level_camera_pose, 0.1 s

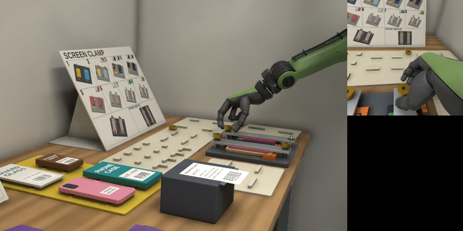R 179 293 1296, -35 87 -34, -72 -2 70, 38, tips 15 20 125, 23 73 125, 6 73 125, -10 40 66. Base. Camera 345, 1 20 98, 100 -4 0
R545573574465587466428498570038t500500500i500500500m500500500r500500500 B500500500

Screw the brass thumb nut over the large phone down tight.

R545573574469590470427498569038m500501500
